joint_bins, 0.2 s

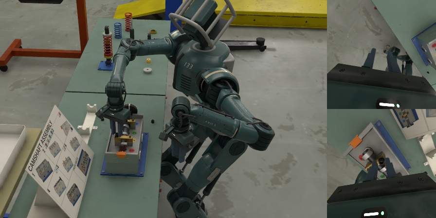R joints 103 -15 -104 58 -70 82 -154, 459 141 161, -1 0 -100, 69 -72 0, 23. L joints 103 97 -80 118 100 -111 39, 298 451 242, 0 0 -100, 30 -96 0, 33. Torso joints 326. Base. Camera 727 1570 1229, -26 -79 -55, -95 30 2

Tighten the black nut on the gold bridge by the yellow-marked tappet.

116 130 145 128 107 138 132 53 128 128 128 128 128 128 128 76 128 128 128 128
